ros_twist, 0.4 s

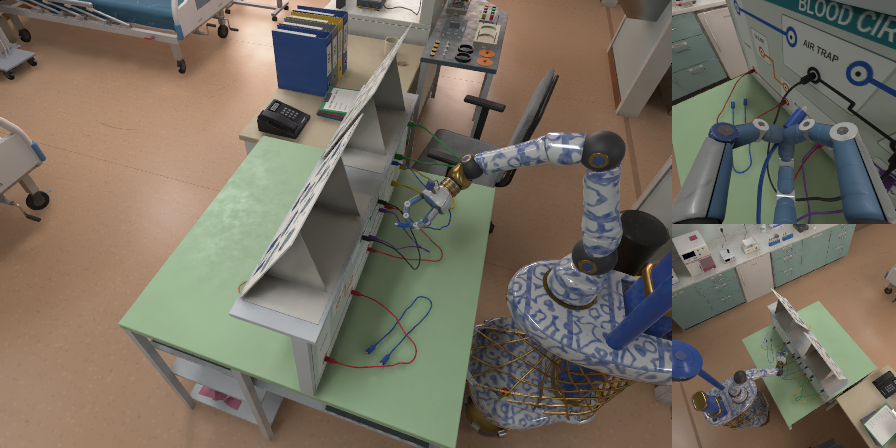R 581 81 249, 52 69 -49, 52 -72 -46, 0, tips 0 -8 133, 6 3 130, -6 7 134. Base. Camera 518 918 1185, 22 -62 -75, -94 -33 0

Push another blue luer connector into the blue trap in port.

twist: {linear: {x: 0.120, y: -0.003, z: 0.048}, angular: {x: 0.36, y: 0.14, z: -0.55}}
gripper: {position: 0.002}
thumb: {thumb_x: 0.000, thumb_y: 0.006, thumb_z: -0.005}
index: {index_x: -0.006, index_y: -0.005, index_z: -0.008}
middle: {middle_x: 0.006, middle_y: -0.004, middle_z: -0.009}
cmd_vel: {linear: {x: 0.000, y: 0.000}, angular: {z: 0.000}}
